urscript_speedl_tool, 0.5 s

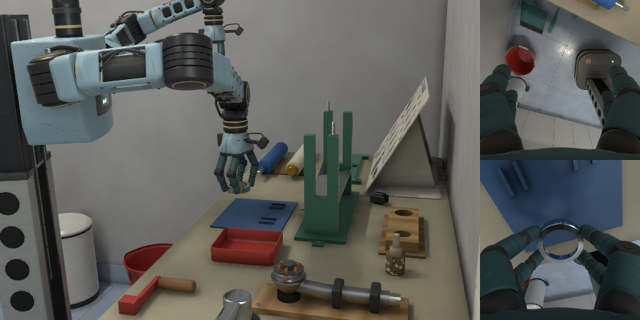R -21 410 1280, 0 100 0, -58 0 -82, 44, tips 19 -29 130, 19 30 131, -19 30 131, -19 -29 131. L -82 169 1732, 0 100 0, 7 0 -100, 112, tips 19 66 131, 19 -66 131, -19 -66 131, -19 66 131. Base. Camera 485, -1 26 96, 100 4 0

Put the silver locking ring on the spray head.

speedl(in_tool([0.113, 0.198, -0.078, 0.00, 0.00, -1.06]), a=5) # right
rq_move(190) # right
set_thumb([0.000, 0.000, 0.000]) # right
set_index([0.000, 0.000, 0.000]) # right
set_middle([0.000, 0.000, 0.000]) # right
set_ring([0.000, 0.000, 0.000]) # right
speedl(in_tool([0.000, 0.001, 0.000, 0.00, 0.00, 0.00]), a=5) # left
rq_move(0) # left
set_thumb([0.000, 0.000, 0.000]) # left
set_index([0.000, 0.000, 0.000]) # left
set_middle([0.000, 0.000, 0.000]) # left
set_ring([0.000, 0.000, 0.000]) # left
set_base([0.000, 0.000, 0.000])
